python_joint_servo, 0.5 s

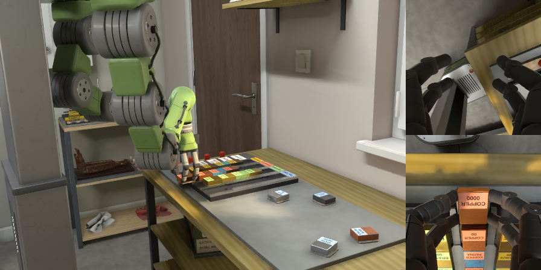R joints -49 16 8 90 119 149 82, 367 137 51, 0 0 -100, 7 100 0, 34, tips 19 -25 146, 18 25 146, -18 25 146, -18 -26 146. L joints 42 -29 81 61 119 149 -135, 358 444 132, 0 0 -100, 84 -54 0, 58, tips 18 38 147, 18 -37 147, -18 -37 147, -18 36 147. Torso joints 732. Base. Camera -228 -1062 498, 47 85 -23, 87 -49 -4
right.servo_j([-0.861, 0.272, 0.132, 1.570, 2.076, 2.602, 1.434])
right.gripper.move(0.034)
right.move_thumb(0.019, -0.025, 0.146)
right.move_index(0.018, 0.025, 0.146)
right.move_middle(-0.018, 0.025, 0.146)
right.move_ring(-0.018, -0.026, 0.146)
left.servo_j([0.725, -0.499, 1.419, 1.056, 2.076, 2.600, -2.359])
left.gripper.move(0.058)
left.move_thumb(0.018, 0.038, 0.147)
left.move_index(0.018, -0.037, 0.147)
left.move_middle(-0.018, -0.037, 0.147)
left.move_ring(-0.018, 0.036, 0.147)
torso.move(0.732)
base.move(0.000, 0.000, 0.000)

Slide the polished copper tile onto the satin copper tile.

right.servo_j([-0.787, 0.365, 0.090, 1.475, 2.159, 2.500, 1.442])
right.gripper.move(0.020)
right.move_thumb(0.019, -0.008, 0.140)
right.move_index(0.018, 0.002, 0.138)
right.move_middle(-0.018, 0.000, 0.137)
right.move_ring(-0.018, 0.000, 0.138)
left.move_thumb(0.018, 0.037, 0.147)
left.move_ring(-0.018, 0.037, 0.147)
